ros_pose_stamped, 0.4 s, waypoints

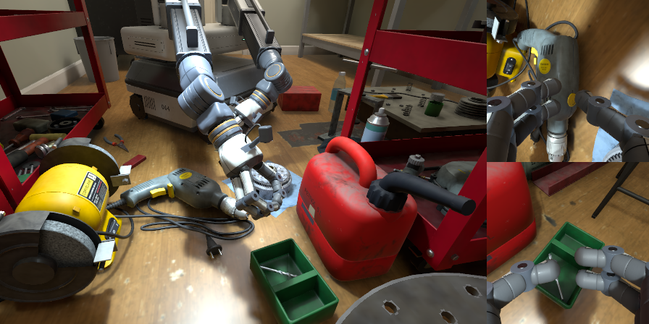R 680 -581 165, 76 -11 -64, 2 -98 18, 12, tips 0 -15 129, 12 14 130, -12 14 131. L 407 -381 128, -32 -64 -69, 4 72 -69, 13, tips 0 16 145, 12 -14 146, -12 -14 146. Camera 814 -897 467, -47 72 -52, 83 56 3
right_pose: {position: {x: 0.6802, y: -0.5812, z: 0.1654}, orientation: {x: 0.903, y: 0.045, z: 0.419, w: 0.079}}
right_gripper: {position: 0.0123}
right_thumb: {thumb_x: 0.0000, thumb_y: -0.0154, thumb_z: 0.1293}
right_index: {index_x: 0.0115, index_y: 0.0139, index_z: 0.1303}
right_middle: {middle_x: -0.0115, middle_y: 0.0141, middle_z: 0.1309}
left_pose: {position: {x: 0.4066, y: -0.3811, z: 0.1284}, orientation: {x: -0.080, y: -0.917, z: 0.364, w: 0.144}}
left_gripper: {position: 0.0126}
left_thumb: {thumb_x: 0.0000, thumb_y: 0.0156, thumb_z: 0.1455}
left_index: {index_x: 0.0115, index_y: -0.0143, index_z: 0.1464}
left_middle: {middle_x: -0.0115, middle_y: -0.0141, middle_z: 0.1462}

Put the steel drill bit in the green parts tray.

right_pose: {position: {x: 0.6766, y: -0.5811, z: 0.1732}, orientation: {x: 0.902, y: 0.044, z: 0.423, w: 0.079}}
right_gripper: {position: 0.0129}
right_thumb: {thumb_x: 0.0000, thumb_y: -0.0150, thumb_z: 0.1300}
right_index: {index_x: 0.0115, index_y: 0.0137, index_z: 0.1302}
right_middle: {middle_x: -0.0115, middle_y: 0.0143, middle_z: 0.1308}
left_pose: {position: {x: 0.4061, y: -0.3810, z: 0.1276}, orientation: {x: -0.081, y: -0.917, z: 0.365, w: 0.143}}
left_gripper: {position: 0.0129}
left_thumb: {thumb_x: 0.0000, thumb_y: 0.0153, thumb_z: 0.1454}
left_index: {index_x: 0.0115, index_y: -0.0146, index_z: 0.1465}
left_middle: {middle_x: -0.0115, middle_y: -0.0151, middle_z: 0.1465}
